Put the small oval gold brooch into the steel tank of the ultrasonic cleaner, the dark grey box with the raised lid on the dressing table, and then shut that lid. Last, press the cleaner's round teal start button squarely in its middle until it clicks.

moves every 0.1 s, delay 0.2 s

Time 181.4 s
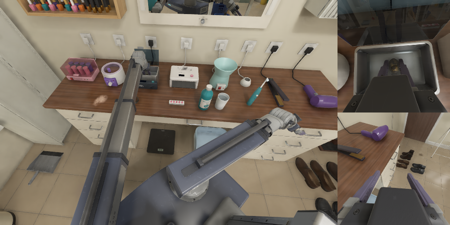C554 R657651339579559520524500403080e585614315 L459669458504588548600500492029e455614404

L499499500500500500516
hold
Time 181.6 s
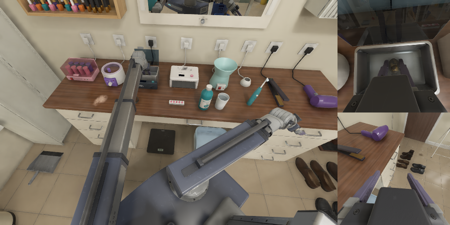C554 R657651339579559520524500403080e585614315 L459669458504588548600500492029e455614404

hold
hold
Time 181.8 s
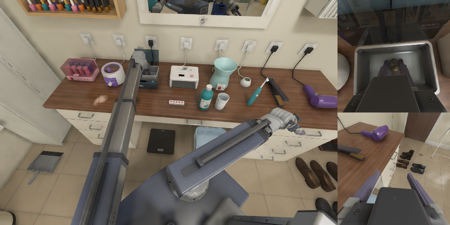C554 R657651339579559520524500403080e585614315 L459669458504588548600500492029e455614404

hold
hold
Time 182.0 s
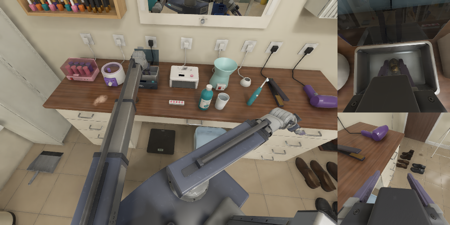C554 R657651339579559520524500403080e585614315 L459669458504588547600500492035e455614404

hold
hold
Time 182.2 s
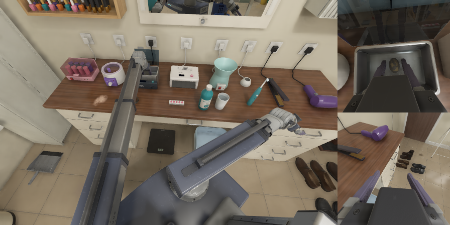C554 R657651339579559520524500403080e585614315 L459669458504588547600500492045e455614404

hold
R499493499e500495500 L499494499e500495500
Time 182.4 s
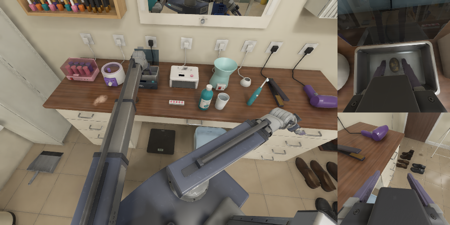C554 R657651339579559520524500403080e585613315 L459669458504588547600500492045e455613403

R499485499e500487500 L499486499e500487500
R499476500e500480500 L499476500e500480499
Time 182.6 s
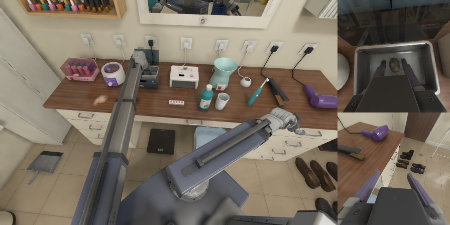C554 R657651339579559520524500403080e585614315 L459669458504588547600500492045e455614403

R499470500e499476500 L500470500e500476497
R499468500e498476500 L500468500e500476496
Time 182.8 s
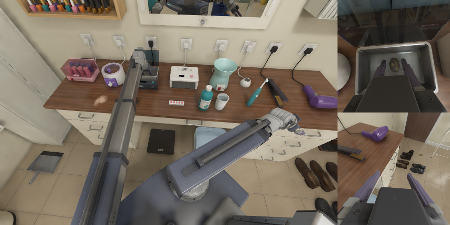C554 R657650339579559520524500403080e585614315 L458669458504588547600500492045e455614403

R500470499e499476500 L500470499e500476497
R500472499e500476500 L499471499e500476499
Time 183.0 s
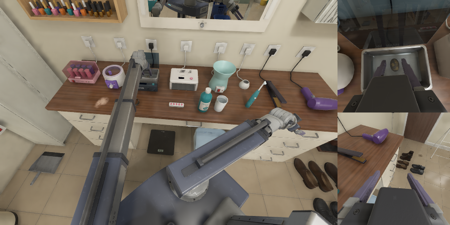C554 R657650339579558520524500403080e585612315 L459668458504587549600500492045e455612403

R499474500e501476500 L499473500e500476501
R499479500e502477501 L499478500e500477504
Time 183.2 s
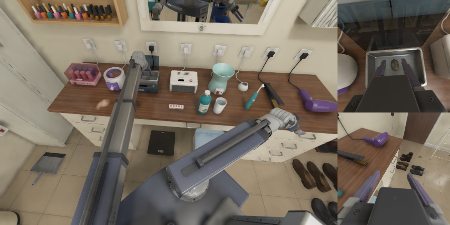C554 R657650339580557520524500403080e585612315 L459668458504587549600500492045e455612402

R499487500e502486501 L499487500e500486503
hold
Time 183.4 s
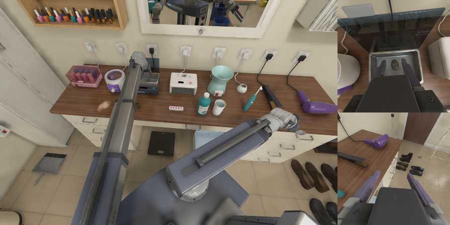C554 R657650339579558520524500403080e585614315 L459668458504587549600500492045e455614403

hold
hold
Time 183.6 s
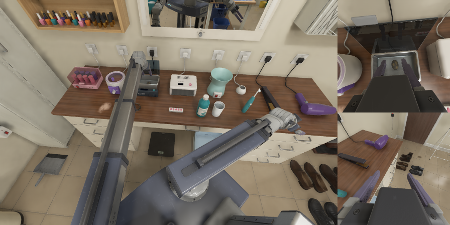C554 R657651339579559520524500403080e585614315 L459669458504588547600500492045e455614404

hold
hold
